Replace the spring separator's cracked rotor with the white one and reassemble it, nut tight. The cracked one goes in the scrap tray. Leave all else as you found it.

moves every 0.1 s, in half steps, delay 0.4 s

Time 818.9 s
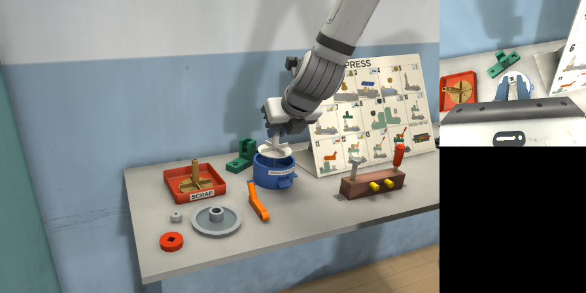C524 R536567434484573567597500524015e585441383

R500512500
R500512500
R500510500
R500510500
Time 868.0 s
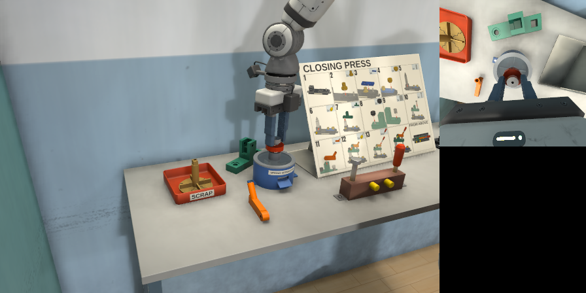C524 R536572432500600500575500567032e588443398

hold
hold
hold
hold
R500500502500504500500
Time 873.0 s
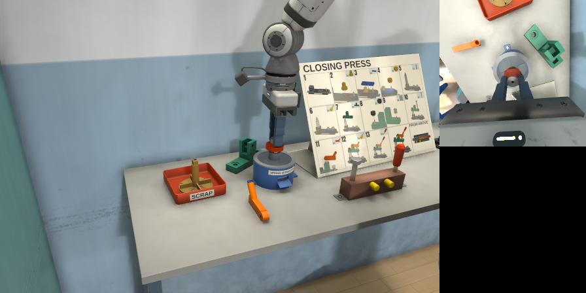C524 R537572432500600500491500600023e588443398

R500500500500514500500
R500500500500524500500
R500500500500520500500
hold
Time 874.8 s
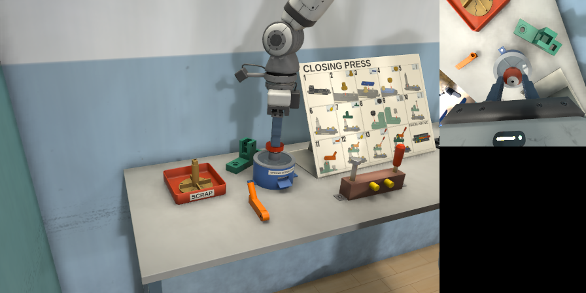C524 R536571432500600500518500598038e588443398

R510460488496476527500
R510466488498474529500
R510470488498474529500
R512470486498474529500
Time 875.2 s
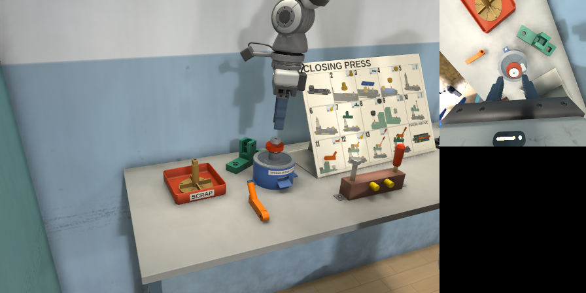C524 R537560430492600499511502599038e597437393

R510472486496474527500
R510474486496474527500
R510476488496476529500
R510476488498476527500
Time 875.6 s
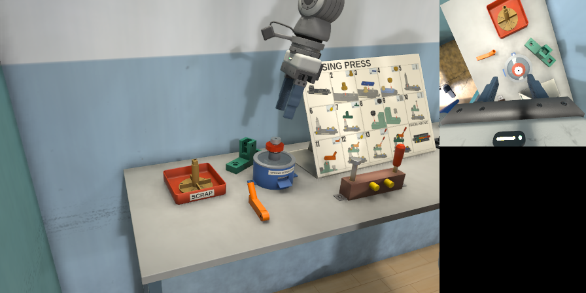C524 R539552428473596494492504600065e608432388

R510480488499480522500
R507486491498484516500
R503492493
hold
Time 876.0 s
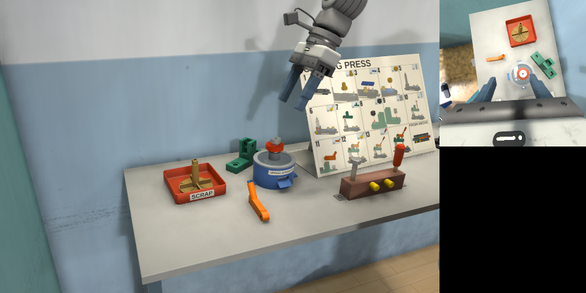C524 R541547425456588485474503596070e615431386

R500500500500500502500
hold
R500500500500500500500
hold
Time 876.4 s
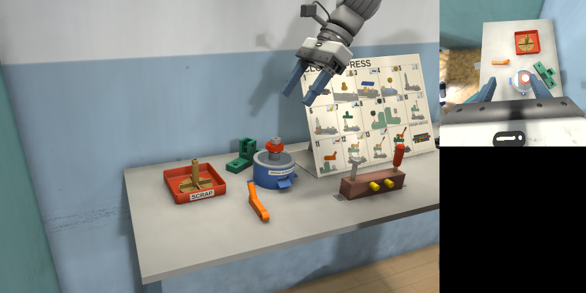C524 R543543423447582479463500593070e618430385

hold
hold
hold
hold
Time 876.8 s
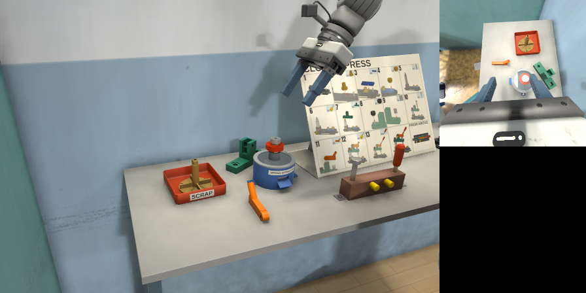C524 R543543423447582479463500593070e618430386

hold
hold
hold
hold
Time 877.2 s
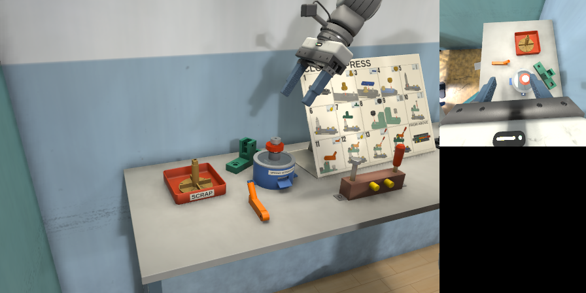C524 R543543423447582479463500593070e618430385

hold
hold
hold
hold
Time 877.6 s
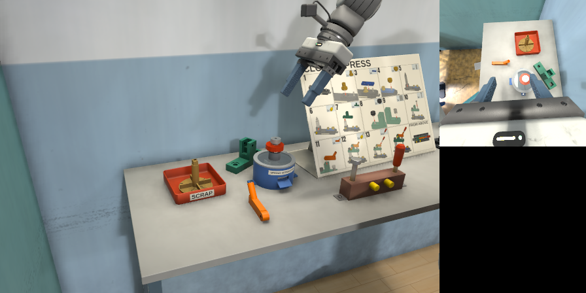C524 R543543423447582479463500593070e618430385

done
